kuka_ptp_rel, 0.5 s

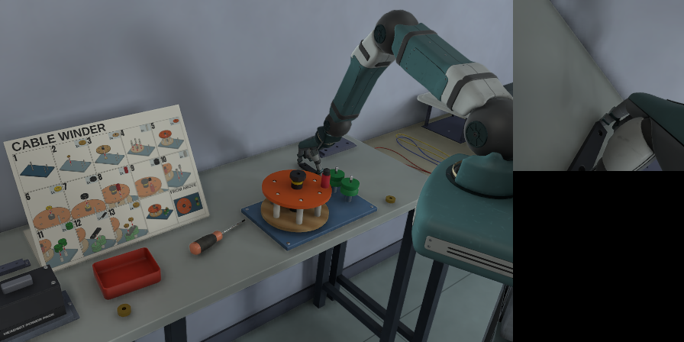R joints 37 67 87 -13 -16, 570 -372 13, -6 -16 -98, 92 -40 1, 65, tips 15 -8 124, 15 100 126, 6 44 72. Torso joints 792. Base. Camera 41 937 787, 42 -76 -49, -86 -50 3

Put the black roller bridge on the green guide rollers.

PTP_REL {A1 -0.02, A2 -0.02, A3 -0.02, A4 0.05, A5 0.01}
GRIP(56.6)
SET_thumb({thumb_x -0.1, thumb_y 5.1, thumb_z 0.0})
SET_index({index_x 0.0, index_y -3.0, index_z 0.0})
SET_middle({middle_x 0.0, middle_y 0.0, middle_z 2.5})
